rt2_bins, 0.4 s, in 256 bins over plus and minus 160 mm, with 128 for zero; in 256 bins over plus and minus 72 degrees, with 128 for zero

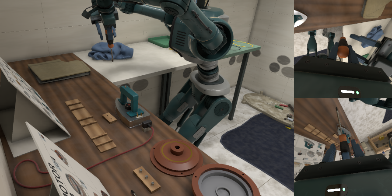R 468 33 283, -22 51 -83, -98 -13 18, 50. L 464 73 298, -9 -44 -89, 19 -89 42, 28. Base. Camera 494 1134 558, -17 -86 -48, -98 17 4

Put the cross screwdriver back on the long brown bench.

0 124 137 113 128 128 128 139 128 128 128 128 128 128 237 128 128 128
